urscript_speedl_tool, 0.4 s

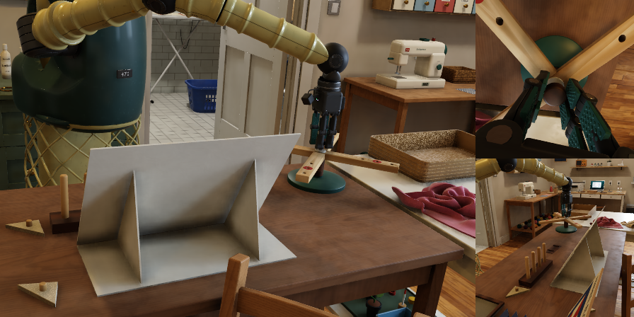R 274 438 1443, 1 100 0, -27 0 96, 28. Camera 567, 3 33 94, 100 -8 0

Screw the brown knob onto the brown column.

speedl(in_tool([0.000, 0.000, 0.000, 0.00, 0.00, 0.00]), a=5)
rq_move(151)
